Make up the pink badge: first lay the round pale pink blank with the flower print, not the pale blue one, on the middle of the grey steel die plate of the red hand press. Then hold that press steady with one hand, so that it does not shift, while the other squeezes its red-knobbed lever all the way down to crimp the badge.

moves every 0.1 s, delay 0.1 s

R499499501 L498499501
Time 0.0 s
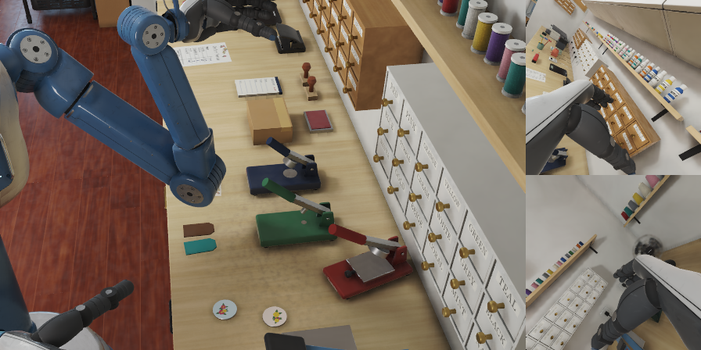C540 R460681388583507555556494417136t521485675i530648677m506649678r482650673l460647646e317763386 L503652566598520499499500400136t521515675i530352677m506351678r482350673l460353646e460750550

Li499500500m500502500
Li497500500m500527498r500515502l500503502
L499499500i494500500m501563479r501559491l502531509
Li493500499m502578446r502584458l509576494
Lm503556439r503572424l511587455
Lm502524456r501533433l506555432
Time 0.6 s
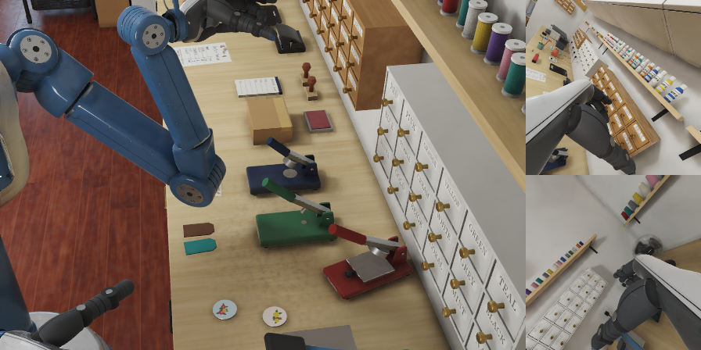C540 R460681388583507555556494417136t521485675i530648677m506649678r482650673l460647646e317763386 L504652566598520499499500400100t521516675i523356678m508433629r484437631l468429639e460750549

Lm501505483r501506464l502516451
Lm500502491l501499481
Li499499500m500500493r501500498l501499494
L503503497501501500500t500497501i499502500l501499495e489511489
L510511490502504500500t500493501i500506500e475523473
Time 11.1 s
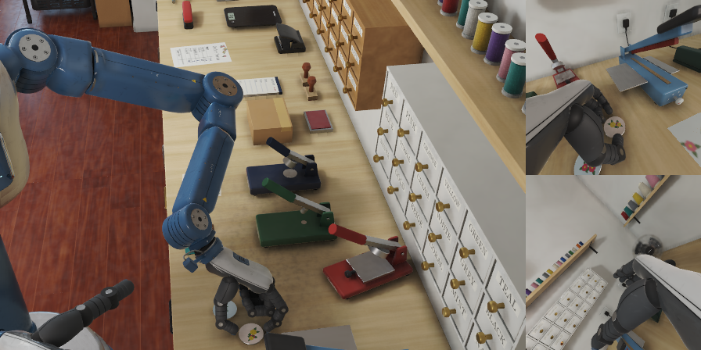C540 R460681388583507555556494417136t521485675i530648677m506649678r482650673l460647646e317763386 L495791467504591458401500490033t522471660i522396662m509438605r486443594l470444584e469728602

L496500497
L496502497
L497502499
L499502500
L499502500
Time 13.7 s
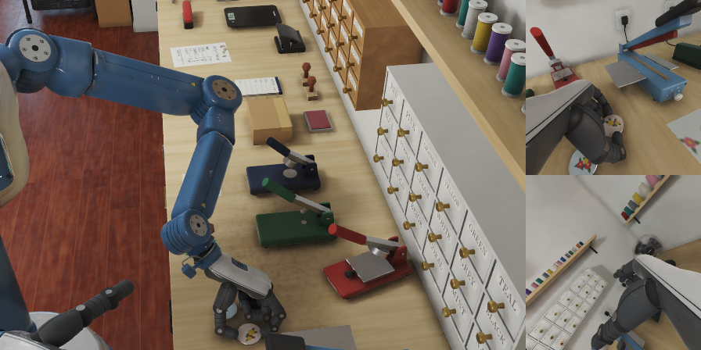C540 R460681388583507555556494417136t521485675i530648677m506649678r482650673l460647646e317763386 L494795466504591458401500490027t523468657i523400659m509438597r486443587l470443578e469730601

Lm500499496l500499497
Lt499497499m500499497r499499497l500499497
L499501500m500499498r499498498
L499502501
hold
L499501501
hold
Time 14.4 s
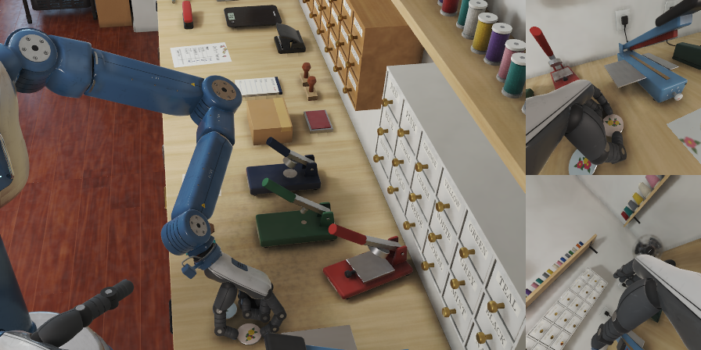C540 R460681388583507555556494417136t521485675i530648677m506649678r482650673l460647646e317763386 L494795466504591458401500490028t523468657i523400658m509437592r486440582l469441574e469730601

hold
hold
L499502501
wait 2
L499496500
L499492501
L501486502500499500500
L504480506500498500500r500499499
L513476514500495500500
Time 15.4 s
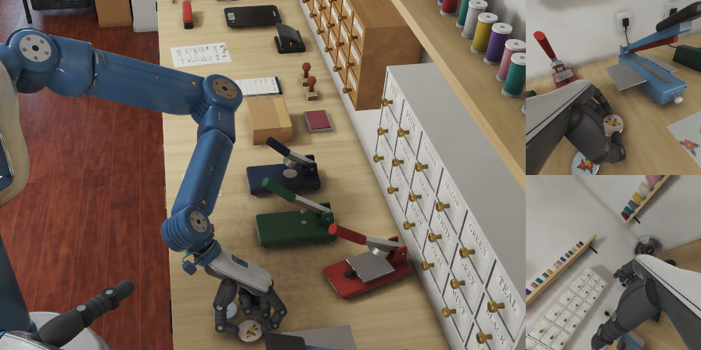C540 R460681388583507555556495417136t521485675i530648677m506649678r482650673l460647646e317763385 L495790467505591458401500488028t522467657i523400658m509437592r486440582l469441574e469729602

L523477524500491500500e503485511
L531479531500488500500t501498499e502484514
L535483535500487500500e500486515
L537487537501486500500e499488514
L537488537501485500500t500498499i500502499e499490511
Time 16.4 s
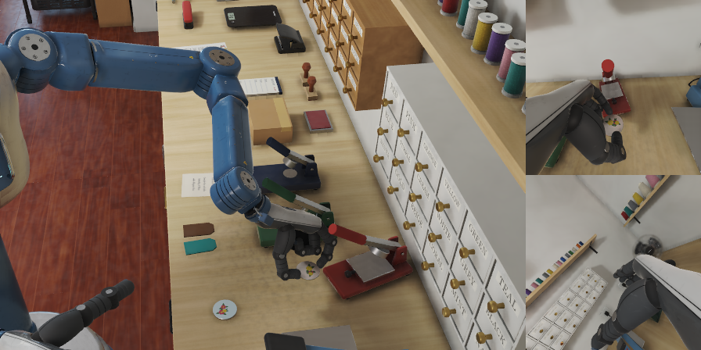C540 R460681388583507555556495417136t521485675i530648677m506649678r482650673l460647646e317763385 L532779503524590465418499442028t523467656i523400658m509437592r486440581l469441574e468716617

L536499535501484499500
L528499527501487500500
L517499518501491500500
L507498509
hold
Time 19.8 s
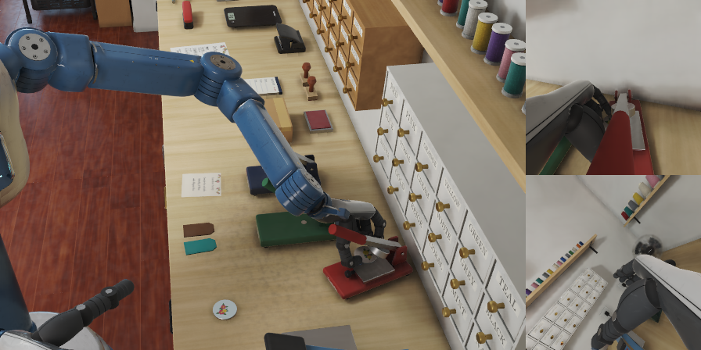C540 R460681388583507555556494417136t521485675i530648677m506649678r482650673l460647646e317763386 L565787520531591471431500427028t523468656i523400658m509437592r486440581l469441574e469719612

hold
L498499500i500502499
hold
hold
Rt500501500i500499500m500499500r500499500l500499501 L498497500
Rt500504501i500496501m500495500r500495500l500497502 L498496500t500499500i500501500
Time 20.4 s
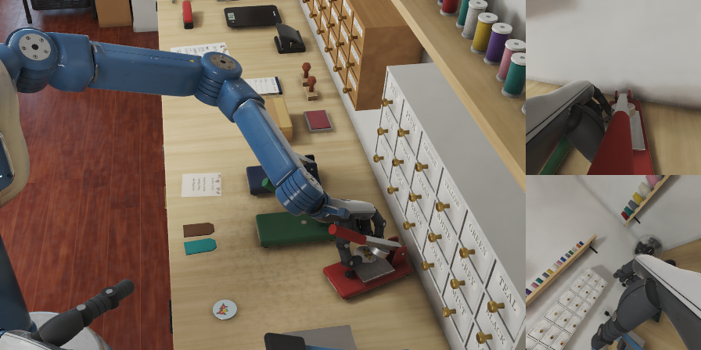C540 R460681388583507555556494417136t521485675i530648677m506649678r482650673l460647646e317763386 L565787520531591471431500427028t523468656i523400657m509437592r486440581l469441574e469719612

Ri500495501 L497495501t500500501i500500501
Rt500506501i500493501m500495500r500495500 L495495504t500501500i500499500m499501514r500503512l501503511
Rt500507501i500494500m500495500r500495500l500497502 L490497509501500499500t500498499i500502499m499501511r500503510l501503509
Rt500506500i500496500m500495500r500495500l500496502 L485499514503499497500t500497499m500500504r500501504l501501503
Rt500505500i500496500m500495500r500495500 L484500514503498496500m500500495r500500496
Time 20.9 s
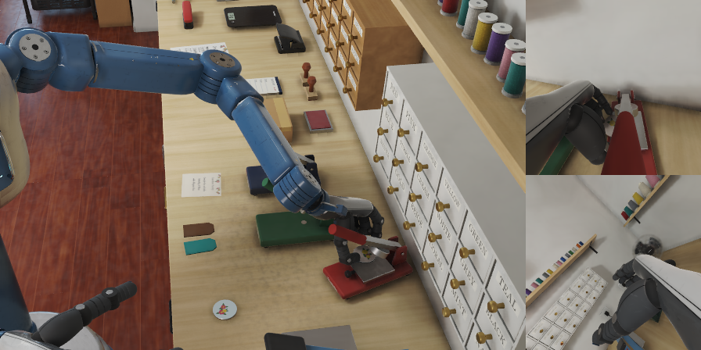C540 R460681388583507555556494417126t522493677i530639678m506642678r482642673l460642649e317763386 L562786522532591472432502427026t523467656i523400657m508438602r486443591l470444583e468718616

Rt500504500i500495500m500495500r500495500 L487500509503498497500t501500499i500500499m500500504r500500503l500501503
Rt500505500m500495500r500495500l500498501 L492501504t501497499i500503500l500501505
Rt500505500i500496500m500495500r500495500 L496503503t501495499i501505500
Rt500504500i500496500m500495500r500495500l500498501 Lr500500502
R498498501t500504500i500496500m500495500r500495500l500497501 L499502503499500499500i501505500
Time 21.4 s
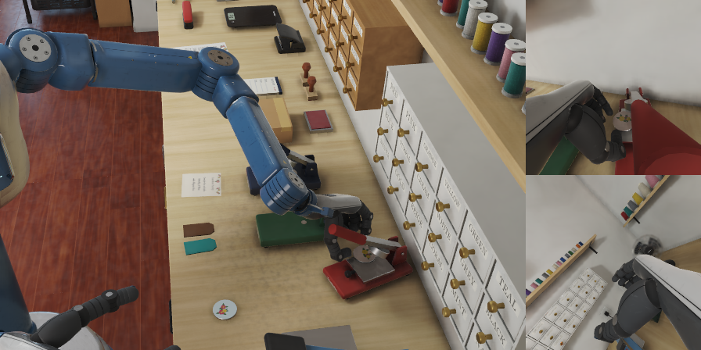C540 R460681387583507555556495417111t522501677i530633678m506634678r482634673l460638651e317763386 L558786525535591477433507426019t524462655i524405657m509438605r486443593l470445584e467718617

R498498502t500504500i500496500m500495500r500495500l500497502 L501503502t500498500
R499499502t500504500i500496500m500495500r500495500 L503503498
R506503509497498501500t500504500i500496500m500495500r500495500 L506503495t501498500
R515507518493495501500t500504500i500496500m500495500r500495500l501497501 L507502493t500500499i500503499m500500499r500500499l500500499
R524511528490493502500t500504500i500496500m500495500r500495500l500495502 L507500493t500499499i500505498m500501495r500500496l501500496
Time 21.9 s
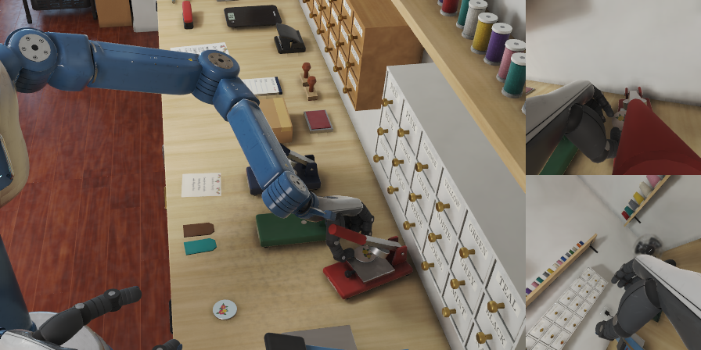C540 R462682391582509557558493419099t522506677i530626678m506626678r482626673l461633653e318762385 L560788524535591478434507426014t524458654i525408657m509438605r486443594l470444585e468720615

R529514535487491502500t500504500i500495500m500495500r500495500l500495502 L506500492i500504498
R532515538486491503500t500504500i500495500m500495500r500495500l500495501 L506499491t500498500m500500495r500500496l501499496e505502487
R532515538486491503500t500504500i500495500m500495500r500495500l500495501 L505499492m500500495r500500496l501499496
R533515539486490503500t500504500i500495500m500495500r500495500l500495500 Lr500500496
R533515541486490503500t500504500i500495500m500495500r500495500l500496500 L499498500t500500501i499498501m500500497l500500498
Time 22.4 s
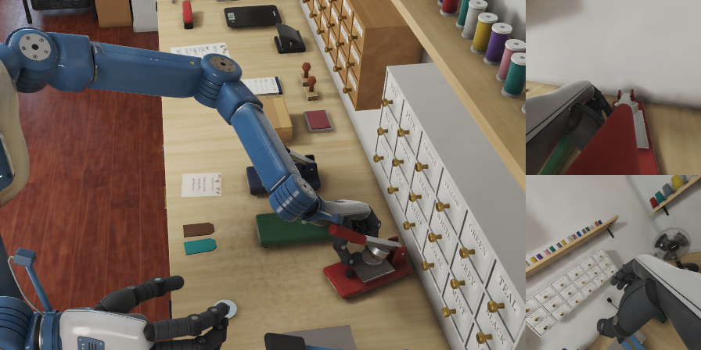C540 R478691409571527565571478433085t522512677i530619678m506618678r483618673l461624655e330754383 L564788520535591476433507426010t524457654i525413654m509439598r486443588l470443579e469720611

R533514542485490502500t500504500i500495500m500495500r500495500l500496500 L498496502t500502501i499497502m500500501r499500500l500500501
R533514542485490502500t500504500i500495500m500495500r500495500l500496500 L496493503t500503501i499495502m500500503r500500503l500500504
R533514540485491503500t500504500i500495500m500495500r500495500l500496500 L493491505t500504500i499494501m500499509l500500505
R533514540486491503500t500504500i500495500m500495500r500495500l500496500 L490492508t500503500r500500503
R533514541485491503500t500504500i500495500m500495500r500495500l500496500 L487494514500504500500m500500503r500500503l500500503
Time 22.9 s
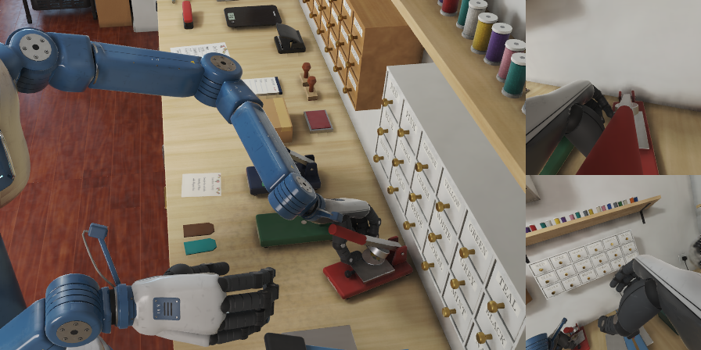C540 R496701431556548567583467455071t522518677i529611678m506611678r483611673l461617655e348744384 L562785522536590476433507426016t524460654i524407656m509439602r486443589l470444582e468719614

R533514542485490502500t500504500i500495500m500495500r500495500l500496500 L487496517501508500500m500500502r500500503
R533513542485490502500t500504500i500495500m500495500r500495500l500496500e541472513 L493496516501513500500t500503500i500497500r500500503l500501502
R533514542485491503500t500505500i500495500m500495500r500495500l500496500e541471516 L499497511501517501500t499506500i499494500
R533514542485491503500t500505500i500495500m500495500r500495500l500496500 L502497510501519501500t497509506i498491506l500501501
R533515543484490502500t500505500i500495500m500495500r500495500l500496500 L503496508500519501500t495510512i497490512
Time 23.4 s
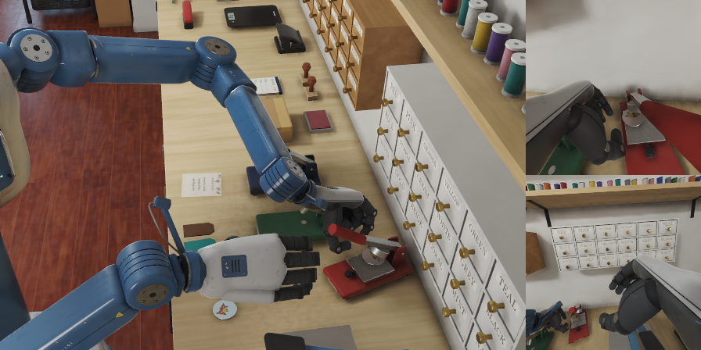C540 R515712455539570560592463484056t522525677i529602678m506602678r483602673l461610655e368730391 L559784529529591471417508444026t523467656i523400658m509438606r486443593l470445585e464711628

R532515542484490502500t500505500i500495500m500495500r500495500l500496500 L503496508500519500500t496510516i498490516
R531516543484491502500t500505500i500495500m500495500r500495500l500496500 L503495508500519500500t500506514i499490515
R530516543484491502500t499505500i500494500m500495500r500495500l500496500e542467538 L502495509501519500500t503507510
R529516544484490502500t499505500i500494500m500495500r500495500l500496500e541456537 L504496508501518500500t503504505
R528516543484490502500t500505500i500494500m500495500r500495500l500496500e538446537 L508498503500515500500t503503502i501499501
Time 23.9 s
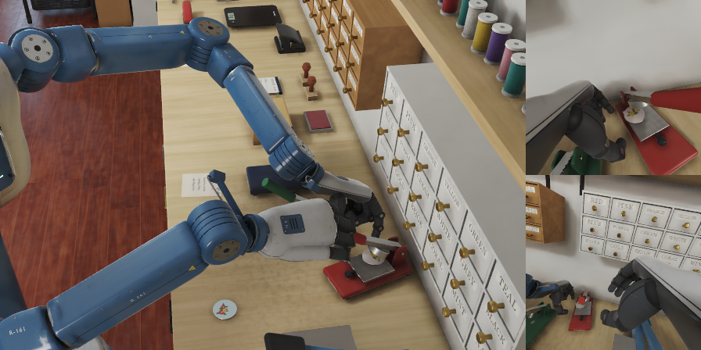C540 R530721475525585546594467510042t521532677i529595678m506595678r483595673l461604655e389712408 L560784533518592466404508472046t522479675i521385678m509438606r486443593l470445585e459704637

R526516541484490502500t500505500i500494500m500495500r500495500l500495500e536445544 L511499496499512499500t501502501
R520512531487493501500t500505500i500494500m500495500r500495500l500495500e527457541 L511500493499507499500
R513507521491496500500t500505500i500494500m500495500r500495500l500495500e518472534 L508501493t498502500
R505502509495498499500t500505500i500494500m499495500r500495500l500495500e510485521 L503499494
Rt500506500i500494500m500495500r500495500l500495500
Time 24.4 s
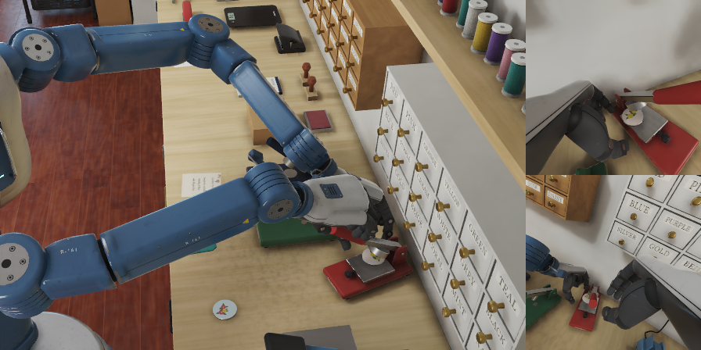C540 R541730491515594529592476530026t521539677i529585678m506587678r483587673l461597655e401692424 L565785531512592463401507486049t522482677i522385678m509438606r486443593l470445585e460705635

Rt500506500i500494500m500495500r500495500l500495500
Rt500506500i500494500m500495500r500495500l500494500
Rt500506500i500494500m500495500r500495500l500494500
Rt500506500i500494500m500495500r500495500l500494500
Rt500506500m500495500r500495500l500494500 L499500501
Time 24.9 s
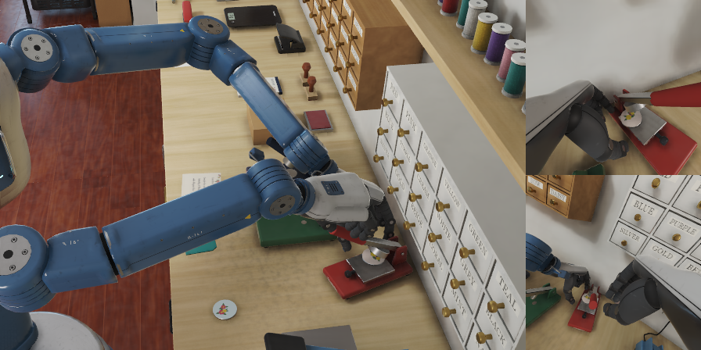C540 R541729491516595528592475531008t522548677i529576679m506579678r483579673l461588655e401692423 L566785530513592463401508486050t522482676i522385678m509438606r486443593l470445585e460705635

R497498501t500506500m500495500r500495500l500494500 L499499501
R497497501t500506500l500494500
Rt500506500l500494500 L499498500
Rt500502499i500499499l500495500
Rt500509497i500495498m500498499
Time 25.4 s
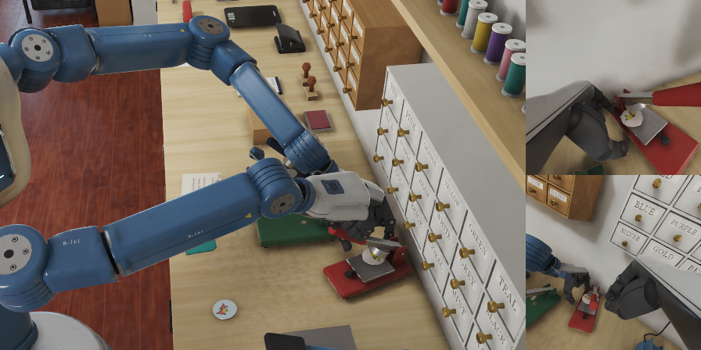C540 R541729491516595528592475530000t522556677i529574679m506573678r483574673l460579655e401692423 L566785531513592463401508486050t522482676i522385678m509438606r486443593l470445585e460705635

Rt501517494i500490496m500495498
Rt502521492i499489495m500495497
Rt501511496i499493497m500498499 L498499499499500500500
Rt500502499i500497499m500501500 L497500498495501500500
Rt500499500i500498500 L496501498494502499500
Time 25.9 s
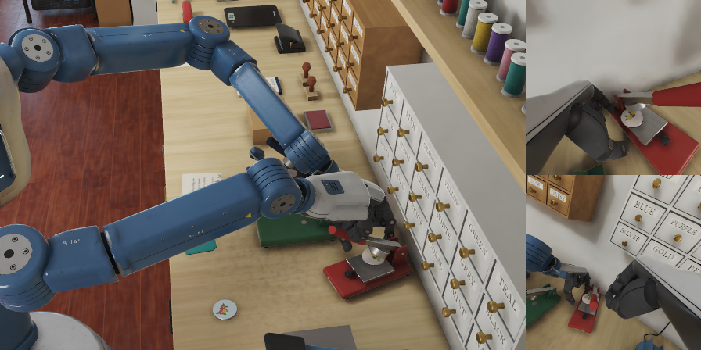C540 R541729491516595528592475530000t521560675i530574678m506571677r483574673l460577655e401692424 L566785530512592462401508486050t522482676i522385678m509438606r486443593l470445585e460705636

L497501499496501499500
Ri500498499 L497501498
Ri500498499 L498503499
L499498500
L498498500i499501500
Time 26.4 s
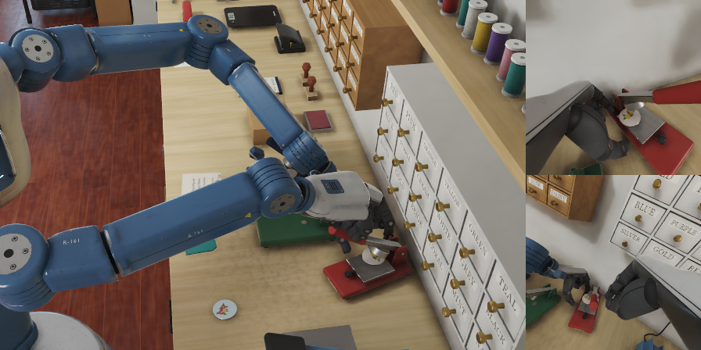C540 R541729491516595528592475530000t521558676i530574678m506572677r483574673l460577655e401692424 L565786530513590458401508487050t522483676i522384678m509438606r486443593l470445585e459705637

R498499500 L499498499
hold
hold
hold
Rt501502500i499497499 L496496500
L493493501
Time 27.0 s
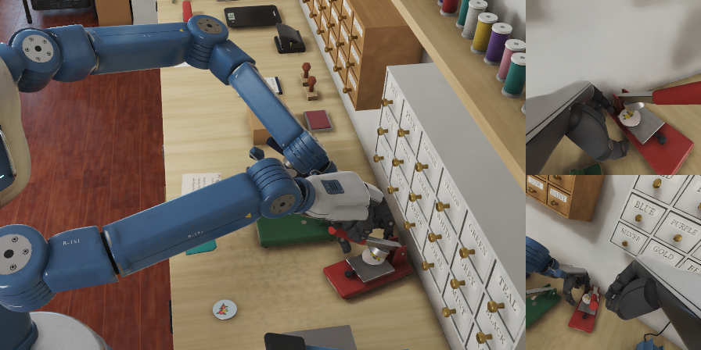C540 R541729491516595528592475530000t521558676i530574678m506572677r483574673l460577655e401692423 L565786530513590458401508487049t521482676i521385678m509438606r486443593l470445585e459705637

L488491502499500500500
L485493502
L484496499
L486498495
L490500492
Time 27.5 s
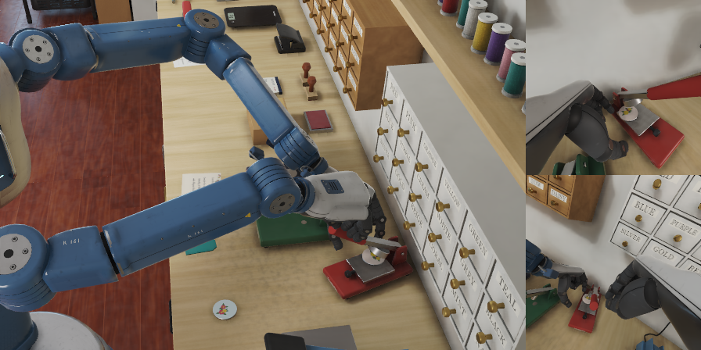C540 R541729491516595528592475530000t521558676i530574678m506572677r483574673l460577655e401692423 L559783529513589457401508487049t521482676i521385678m509438606r486443593l470445585e457703640

L494500491
L496499490
L497498491
L497498492
L497499492i501500500
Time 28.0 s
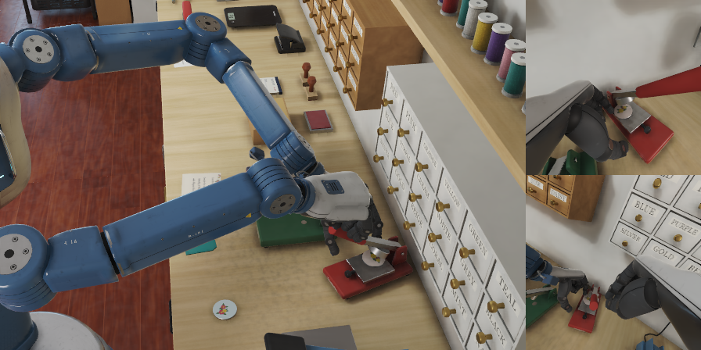C540 R541729491516595528592475531000t521558676i530574678m506572677r483574673l460577655e401692424 L557783525513589457401508487049t521482676i521385678m509438606r486443593l470445585e458704638

L497499492
L498499493
L498499494
L498499495
hold
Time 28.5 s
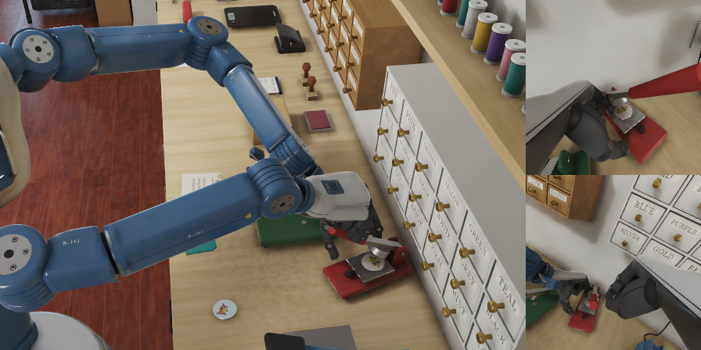C540 R541729491516595528592475530000t521558676i530574678m506572677r483574673l460577655e401692424 L557783522513589457401508487050t521482676i522385678m509438606r486443593l470445585e459706636

hold
hold
L499497501
L500495503
L500495508
L501496512
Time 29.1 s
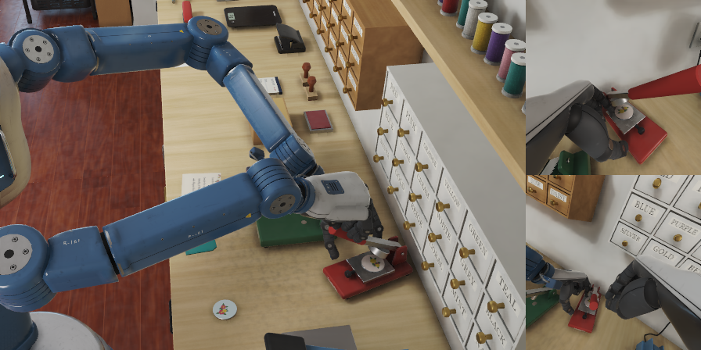C540 R541729491516595528592475530000t521558676i530574678m506572677r483574673l460577655e401692424 L557783523513589457401508487049t521482676i522385678m509438606r486443593l470445585e459705637

L506498514
L511500514
L514502509
L514503503
L510503500
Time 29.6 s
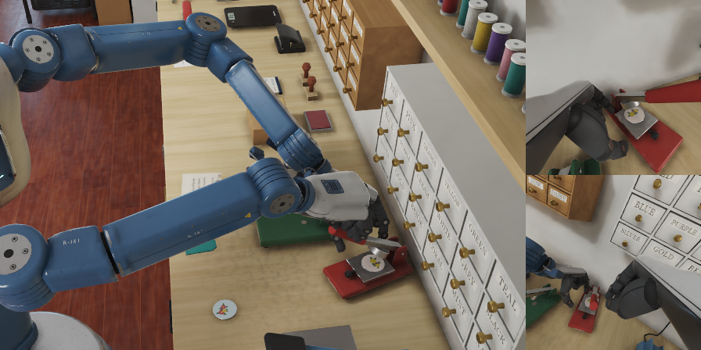C540 R541729491516595528592475530000t521558676i530574678m506572677r483574673l460577655e401692424 L563784528512589457401507487049t521482676i522385678m509438606r486443593l470445585e459705638

L506502500
hold
hold
hold
hold
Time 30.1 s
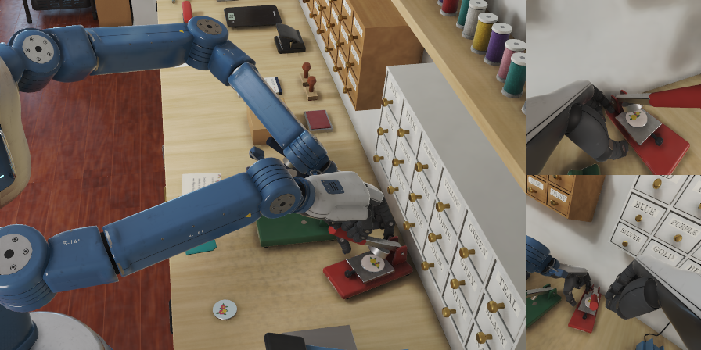C540 R541729491516595528592475530000t521558676i530574678m506572677r483574673l460577655e401692423 L565785528513589457401508487049t521482676i522385678m509438606r486443593l470445585e459706637

hold
hold
L498498499
L498498498
hold
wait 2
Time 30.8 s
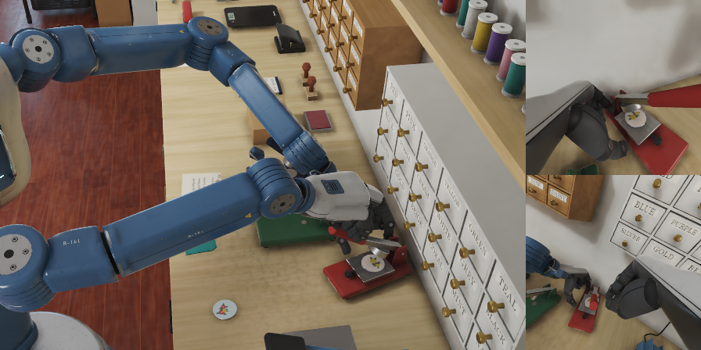C540 R541729491516595528592475530000t521558676i530574678m506572677r483574673l460577655e401692423 L565785528513589457401508487049t521482676i522385678m509438606r486443593l470445585e459706636

L498499500
L499501500
L499503500
L499504500
L498503500
L498504500
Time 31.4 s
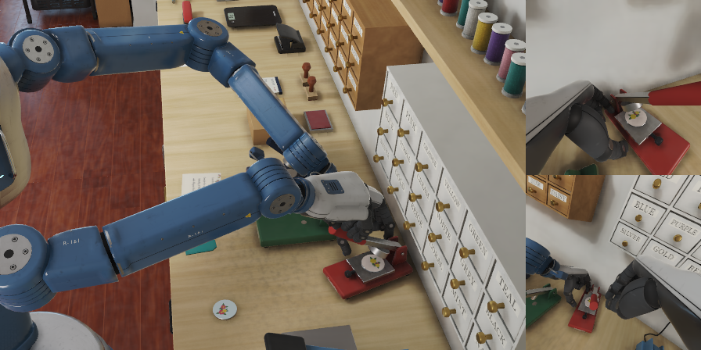C540 R541729491516595528592475530000t521558676i530574678m506572677r483574673l460577655e401692424 L565786528513589457401508487049t521482676i522385678m509438606r486443593l470445585e459707636

L498504500i499499500
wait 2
L498504500
hold
Li498499500
hold
R499501505 Li498498500
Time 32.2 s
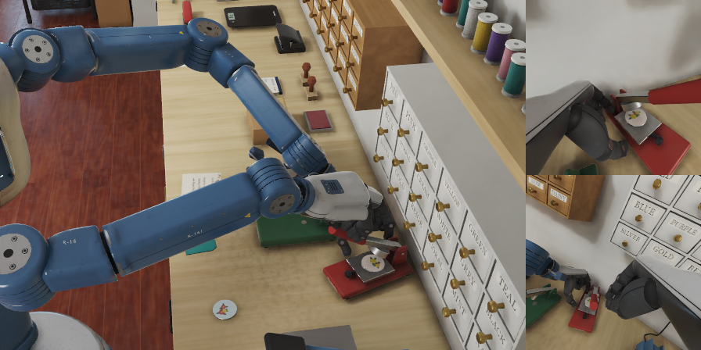C540 R541729491516595528592475530000t521558676i530574678m506572677r483574673l460577655e401692424 L565786528514589457401509487049t521482676i521386678m509438606r486443593l470445585e459707636

R501506514e507495516 Li499498501
R503514523e508491521 Li499498501
R504519528e509495526 L498505501
R501525523e507505522 L498505500
R495530510e501513508
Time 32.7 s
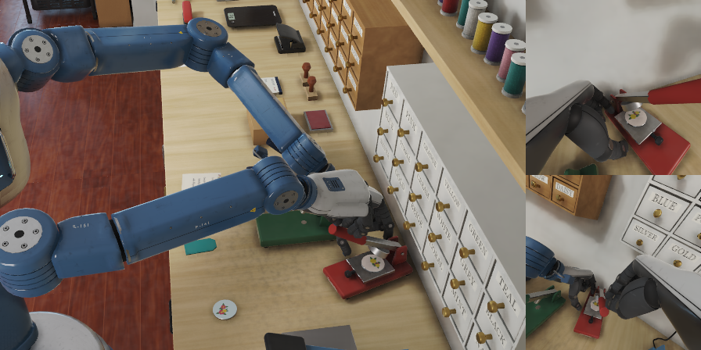C540 R543738502516595528592475531000t521558676i530574678m506572677r483574673l461577655e404690431 L565786528514589456401510487049t521482676i522386678m509438606r486443593l470445585e459707636

R488533497t501502499i500497499 Li498497500
R483532491i500498499
R481532491 L498504500
R483533493 Li499497500
R486533495
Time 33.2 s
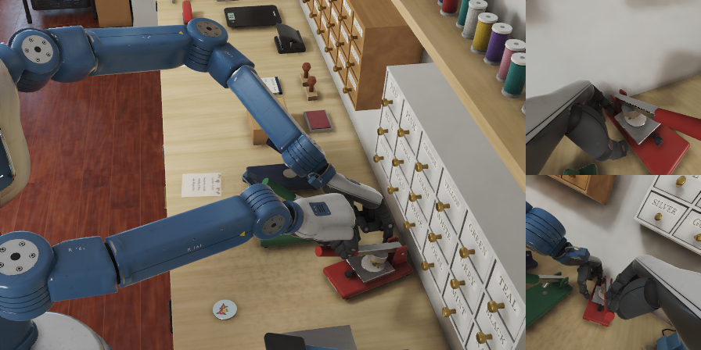C540 R536755499517594528592475530000t521559676i530575678m506572677r483573673l460577655e400699422 L565786528514589457401509487049t521482676i521385678m509438606r486443593l470445585e459707636

R488534496
R490530496
R493524497 Li499496499
R496517499
R497513499
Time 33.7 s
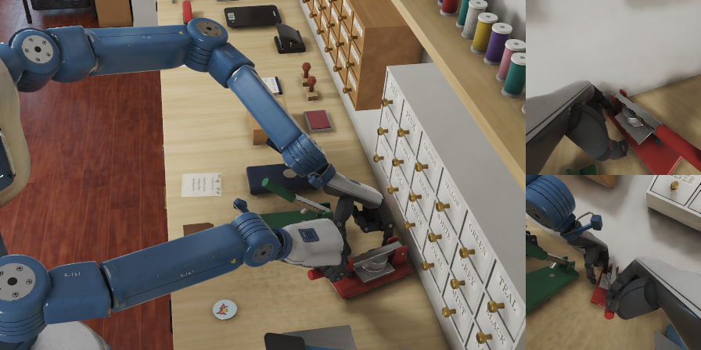C540 R533769498517594529592475530000t522560675i530575678m506572677r483573673l460577655e397708420 L565786528514589457401509487049t521482676i521385677m509438606r486443593l470445585e459707636

R497513499t500504498i500495498m500499499
R497517499t501515494i499488495m500496498
R497518499t502526489i498481493m501492497 L500505500i499498501
R498518498i498481493 Li499499501
Rt503525489i498480492 Li499499501
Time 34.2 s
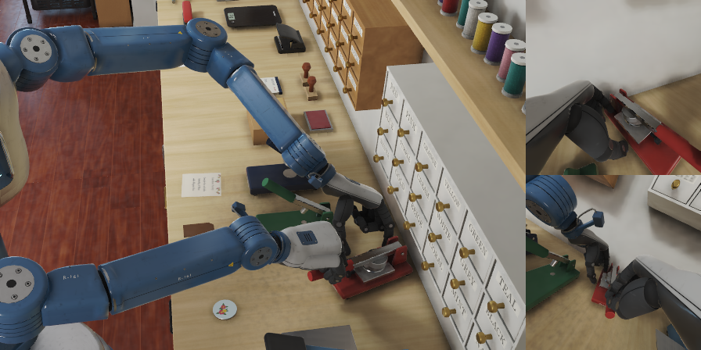C540 R533770498518594528591473530000t522564674i531576679m506572675r483573673l460577655e397709421 L565786528514589456401509487050t521482676i521384678m509438606r486443593l470445585e459707636

R496517499
L499506500
hold
L499505500
R497511500
R498502501
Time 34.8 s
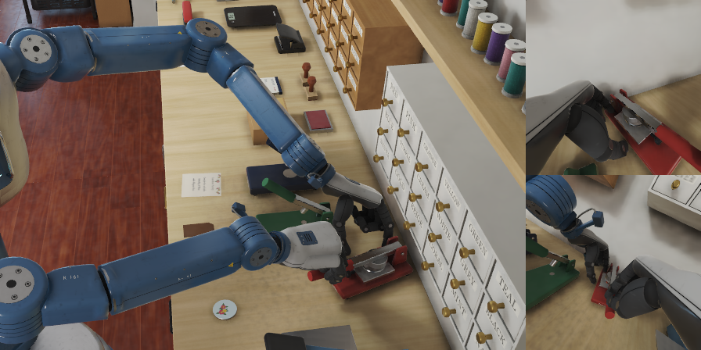C540 R533770498518594528591473530000t522564674i532575679m506572676r483573673l460577655e397709421 L565786528514589457401510487049t521482676i521385678m509438606r486443593l470445585e459707636

R500487503
R503469505
R508455507i497481492e509475511 L497505500
R511453507m500494497 Li499496500
R515455508t503523490i497479492m500493497r500496500l500496500 Li499496500
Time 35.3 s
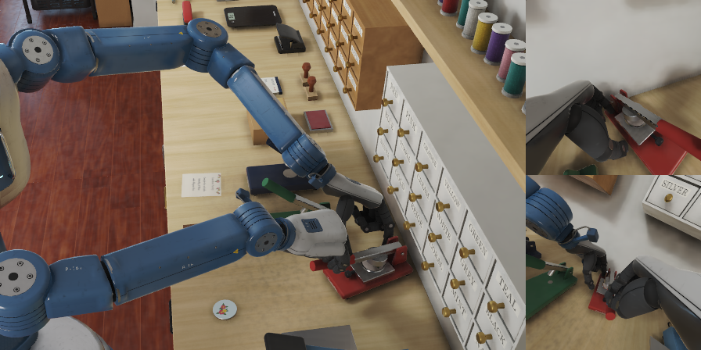C540 R536757500517594528592475530000t522564674i531575679m506571677r483573673l460577655e400700423 L565786528515589457401510487049t521482676i521386678m509438606r486443593l470445585e459707636

R518458509t502518493i497482494m500495498
R512458502t502513495i497484495m500496499
R498458489t501511496i497490495m500499499r500503500l501503500e500477495
R485463472t501504499i499501500m500506502r499511502l498509501e492476471 L497500500501500503500t500503500i499493500
R477475459t499472506i500527505m498535507r498534506l495532503e486485460 L495490501501500504500t500507500i499488499
